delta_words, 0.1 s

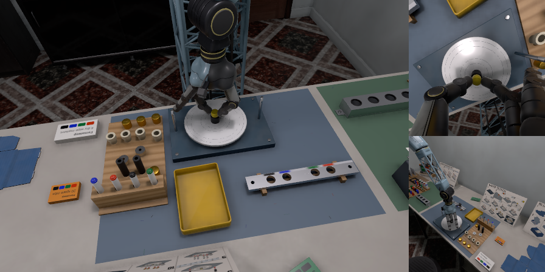R 0 539 549, -1 100 0, -93 0 37, 16, tips 0 -21 175, 30 108 170, 0 18 177, -30 108 170. Base. Camera 620, -4 77 64, 100 6 0

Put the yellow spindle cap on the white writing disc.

R right 0 close 15t500504499i500500500m500495499r500500500
